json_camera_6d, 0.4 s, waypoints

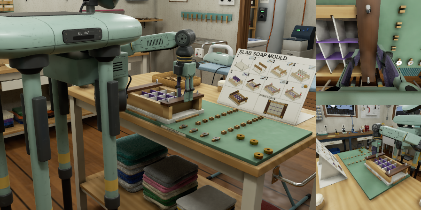R 109 -39 1446, -1 95 31, 67 23 -71, 43. Base. Camera 1354, 1 -95 -31
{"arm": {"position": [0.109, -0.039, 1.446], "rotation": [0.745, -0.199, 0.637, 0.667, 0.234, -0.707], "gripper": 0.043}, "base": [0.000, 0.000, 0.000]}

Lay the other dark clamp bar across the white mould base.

{"arm": {"position": [0.109, -0.035, 1.448], "rotation": [0.745, -0.200, 0.636, 0.667, 0.238, -0.706], "gripper": 0.058}, "base": [0.000, 0.000, 0.000]}
